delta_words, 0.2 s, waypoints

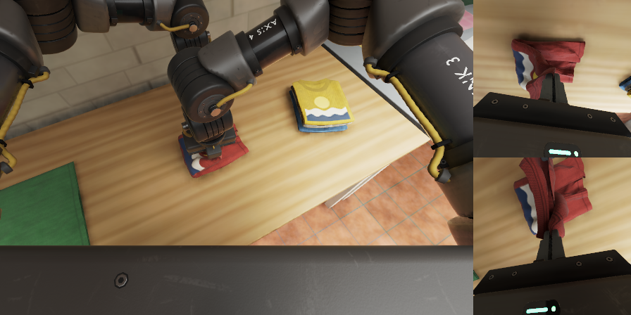R -69 507 316, -8 96 27, 95 0 30, 3. L -88 509 450, 8 99 -14, 95 -4 30, 2. Base. Head 0 60. Camera 644, 0 87 50, 100 0 0

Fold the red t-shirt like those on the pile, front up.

R left 18 up 1 near 3 ccw 2 open 1 L left 23 near 4 ccw 3 open 1 B500500483 E499500
